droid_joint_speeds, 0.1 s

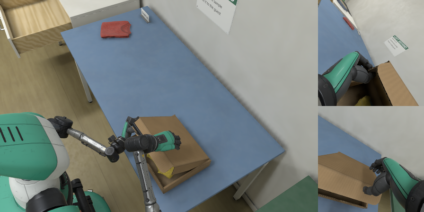R joints 82 34 -50 117 45 -102 65, 532 -74 251, 14 11 -98, 99 -6 14, 60, tips 15 9 124, 21 84 126, 4 84 126, -13 85 122, -27 87 109. L joints 34 31 -59 117 -57 -90 172, 549 129 148, 98 -18 9, -19 -98 1, 0, tips 16 -37 124, 18 -50 125, 4 -52 125, -12 -52 120, -28 -49 109. Torso joints 199. Base. Camera 245 -504 1194, 31 52 -80, 87 -50 1

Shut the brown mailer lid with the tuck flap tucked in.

[0.14, -0.50, -0.28, -0.33, -0.07, -0.16, -0.07, 0.37, 0.000, 0.000, 0.000, 0.000, 0.000, 0.000, 0.000, 0.000, 0.000, 0.000, 0.000, 0.000, 0.000, 0.000, 0.000, 0.00, 0.00, 0.00, 0.00, 0.00, 0.00, 0.00, 1.00, 0.000, 0.000, 0.000, 0.000, 0.000, 0.000, 0.000, 0.000, 0.000, 0.000, 0.000, 0.000, 0.000, 0.000, 0.000, 0.000, 0.000, 0.000, 0.00]
